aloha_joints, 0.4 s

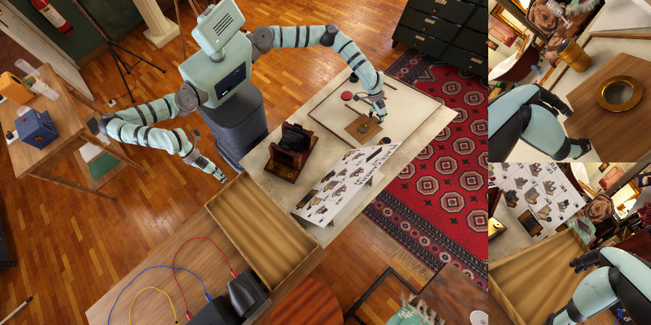R joints 63 119 -34 126 -96 64 -168, 459 -340 291, 0 0 -100, 98 17 0, 81, tips 13 -10 103, 18 89 104, 3 90 105. L joints 74 69 -71 65 99 -41 16, 681 414 38, 1 1 -100, -99 14 -1, 21, tips 13 -16 104, 13 -63 105, 5 -37 54. Torso joints 144. Base. Camera 864 -339 1037, -43 13 -89, 64 74 -20
[1.289, 1.211, -1.246, 1.128, 1.734, -0.720, 0.279, 0.27, 0.013, -0.016, 0.104, 0.013, -0.063, 0.105, 0.005, -0.037, 0.054, 1.099, 2.083, -0.587, 2.198, -1.669, 1.125, -2.926, 1.00, 0.013, -0.010, 0.103, 0.018, 0.089, 0.104, 0.003, 0.090, 0.105, 0.144, 0.000, 0.000, 0.000]

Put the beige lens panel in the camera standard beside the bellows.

[1.441, 1.300, -1.315, 1.321, 1.648, -0.853, 0.522, 0.08, 0.014, -0.032, 0.101, 0.015, -0.048, 0.102, 0.005, -0.037, 0.053, 1.101, 2.086, -0.586, 2.198, -1.666, 1.126, -2.928, 1.00, 0.013, -0.010, 0.103, 0.018, 0.089, 0.104, 0.003, 0.090, 0.105, 0.143, 0.000, 0.000, 0.000]
